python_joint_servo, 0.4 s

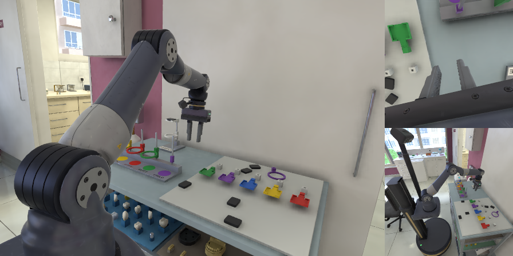R joints -11 55 46 1 86 2, 631 114 121, -11 -1 -99, -16 99 0, 31. Torso joints 492. Base. Camera -121 -366 383, 81 53 -24, 55 -83 4
arm.servo_j([-0.193, 0.953, 0.797, 0.009, 1.497, 0.030])
arm.gripper.move(0.031)
torso.move(0.492)
base.move(0.000, 0.000, 0.000)

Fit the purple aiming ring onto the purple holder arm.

arm.servo_j([-0.028, 0.955, 0.806, 0.021, 1.305, -0.261])
